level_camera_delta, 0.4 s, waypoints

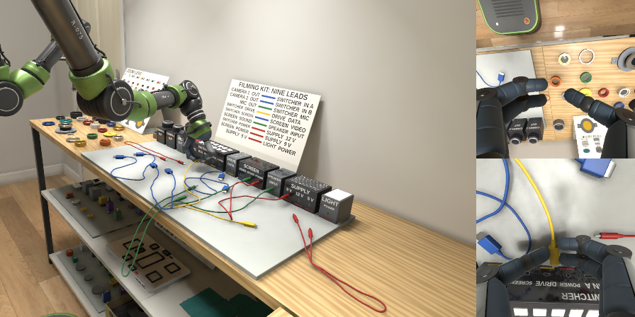R -108 404 1106, 0 100 4, -82 -2 57, 9, tips 0 -15 128, 12 10 131, -12 11 131. L -592 217 1284, 0 100 0, -55 0 83, 20, tips 0 19 130, 12 -18 131, -12 -18 131. Base. Camera 447, 2 33 95, 100 -7 0

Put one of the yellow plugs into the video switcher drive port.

R519511509502515500491t500503499i500497498m500497498 L500500500500500500501t500500499i500500500m500500500
